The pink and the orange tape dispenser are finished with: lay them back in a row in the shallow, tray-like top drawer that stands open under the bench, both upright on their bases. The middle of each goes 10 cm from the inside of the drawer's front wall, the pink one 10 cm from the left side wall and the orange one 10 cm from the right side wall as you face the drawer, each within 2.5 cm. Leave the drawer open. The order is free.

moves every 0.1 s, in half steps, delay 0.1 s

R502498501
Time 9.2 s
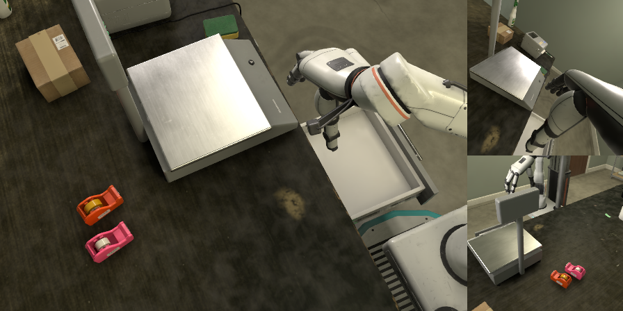C566 R533702366500600501462499593136t521485675i530648677m506649678r482650673l460647646e645670311

R496500499499500502500t500506501i500494501m500494500r500494500l500496502
R484500497500498508500t500511501i500489501m500488500r500488500l500492504
R464502493498496514500t500511501i500488501m500488500r500488500
R447502490496494520500t500512500i500489500m500488500r500488500
R428508488496490526500t500512500i500489500m500488500r500488500l501497502
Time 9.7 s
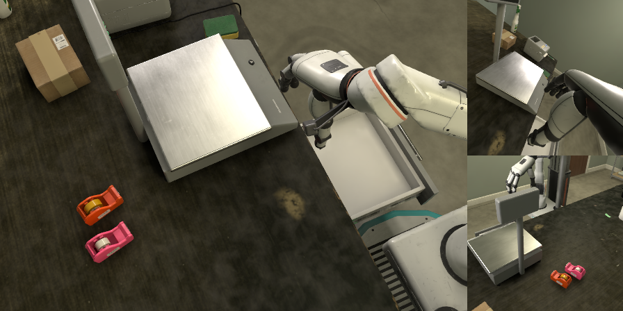C566 R526703365493600499460498592119t521496677i530636678m506637678r482637673l460640650e644670311

R414512486498490529500t500512500i500490500m500488500r500488500l501496502
R405514483495488530500t500512500i500489500m500488500r500488500
R403516483496488528500t500512500i500489500m500488500r500488500l500494503
R403520483496488526500t500510500i500489500m500490500r500495500l500492503
R403522481497486524500t500504500i500499500m500499500r500496500l500489503
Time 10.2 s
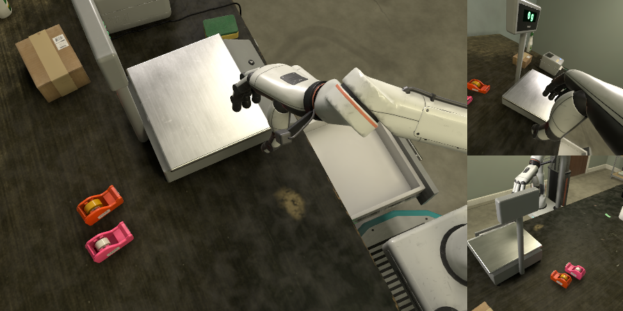C566 R500707360471596493451492587081t521515677i530618678m506618678r482618673l461633653e638670312

R404524479497486522500t501517498i500492499m500495499r500497500l500488501
R404526479496486520500t500502500i500498500m500498500l499499499
R402528478497486518500t500509499i500492499m500495499l499497498
R403530481497486516500t499493501i500502500m500500501r500499500l499498499
R406534480498486514500l500496500
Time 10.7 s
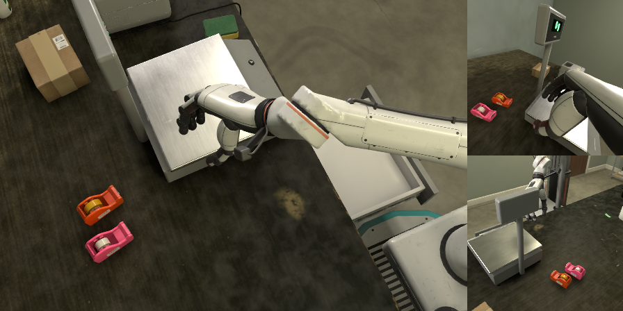C566 R472714353459590485441487580063t522526676i530610678m506612677r482615673l461620655e624673316

R408536478498486512500
R407538476499486510500
R405540475500488508500
R407542476500488508500
R407542476500488508500
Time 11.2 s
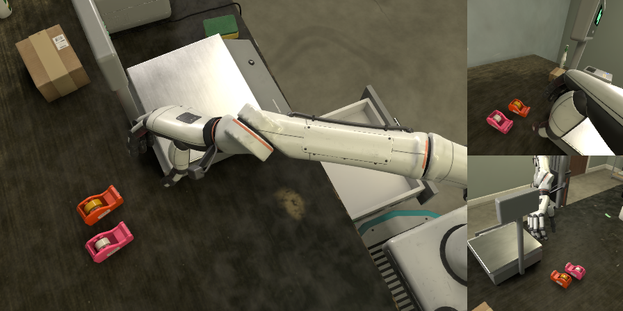C566 R446725346456587478432484571071t521520677i530613678m506613678r482614673l461617655e603682319

R407544482500488508500
R405542488501488511500
R411544496501488511500
R422544501498490512500
R440546505499492510500
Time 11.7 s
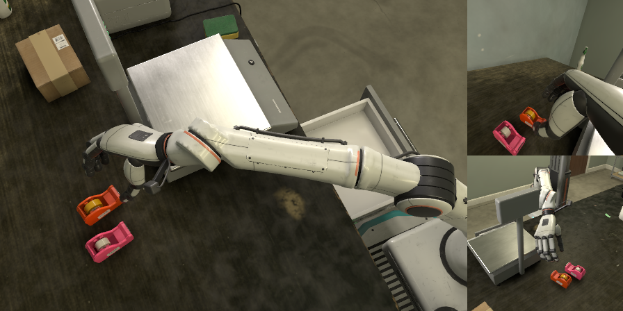C566 R421737342455585473424480562071t521520677i530613678m506613678r482614673l461617655e580701323

R460546502500496508500
R477538501500498508500
R490526499
R498512499
R501502498
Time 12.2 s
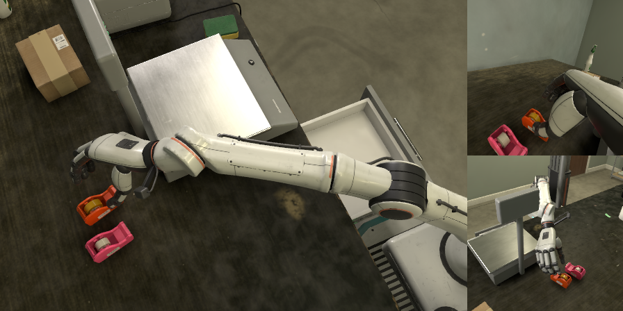C566 R412748342452583471423477560071t521520677i530613678m506613678r482614673l461617655e572712325

hold
R502498499
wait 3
R505494497
hold
hold
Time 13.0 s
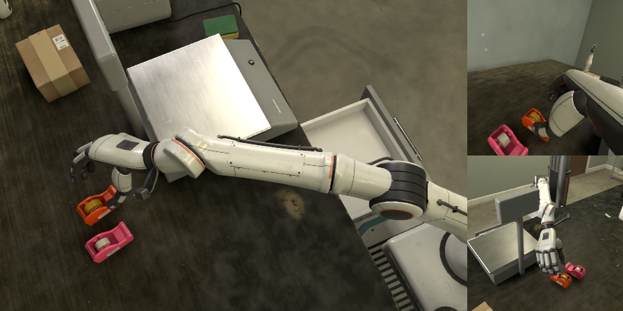C566 R412748342452583471423476560071t521520677i530613678m506613678r482614673l461617655e572712325

hold
R501506498
R496516499
R493534496
R489546495
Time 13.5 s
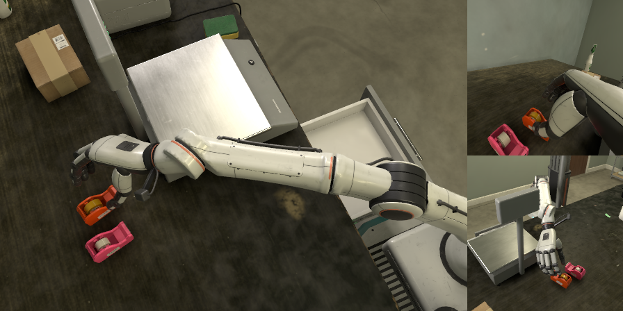C566 R411750342452583471423476560071t521520677i530613678m506613678r482614673l461617655e572713325

R488552492
R488550490
R492540491
R494532494t500503500i500497500m500496499r500497500l500497500
R497518495t500505500i500495500m500494499r500495500l500494500
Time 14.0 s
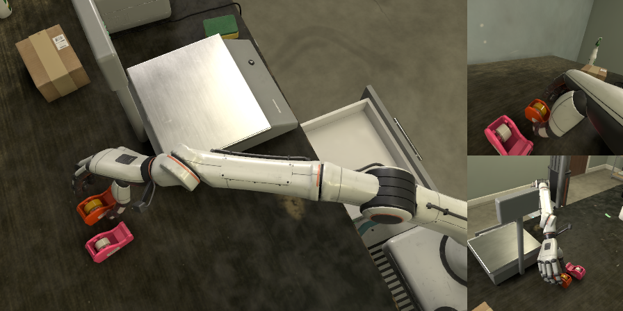C566 R408763340452583471423477560071t521520677i530613678m506613678r482614673l461617655e569718325

R499512496m500495500r500495500
R501504498i500499500m500499500r500496500
Rt501513498i500494499m500497499r500498500
Rt500502500i500499500m500499500
Rt501509499i500494500m500496500r500494500l500494500
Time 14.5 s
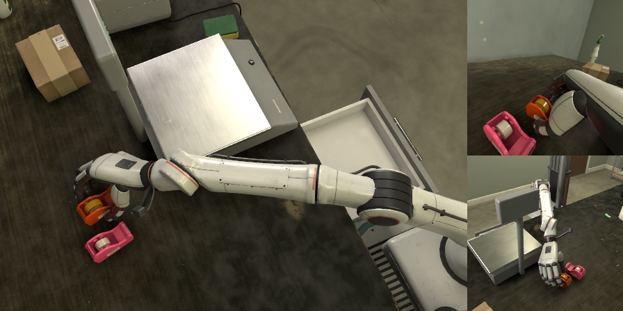C566 R407767339452583471423476560059t521527676i530608678m506608677r482608673l461611655e568720324

Rt501519496i500489499m500493499r500493500l500492500
Rt503534491i499481497m500489498r500494500
Rt503533490i499481496m500490498r500497500l500496500
Rt504531490i499475494m500490498r500497500l500497500
Ri499474494r500495500l500495500
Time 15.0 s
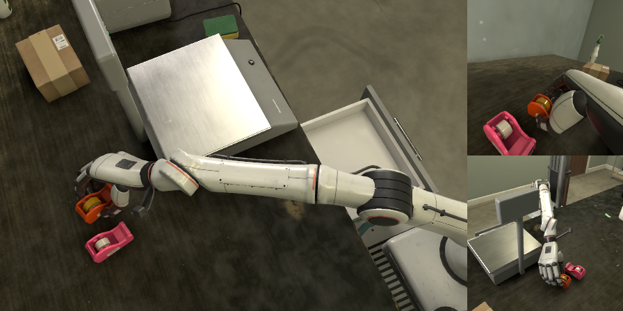C566 R407767339452583471423476560040t520540675i530604678m506599677r482601673l461603655e568720324

Rt505531491m500490498r500495500
Rt505532490i499474494l501497500
hold
hold
R506484502
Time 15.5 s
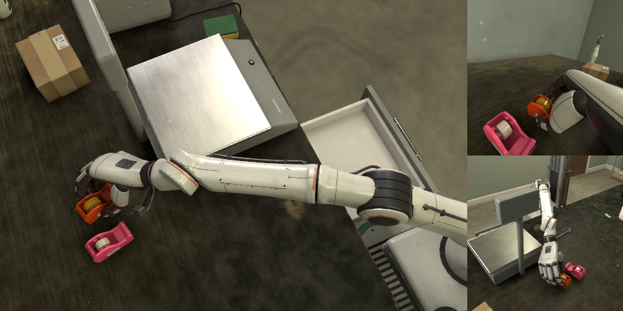C566 R407767339452583471423476560040t520539675i530603678m505598677r482595673l461598655e568720324

R509468505
R517444507500500500500
R527428508501496498500t506533489i499478494m501490497r500494498
R542424507501488496500
R556428502502482494500
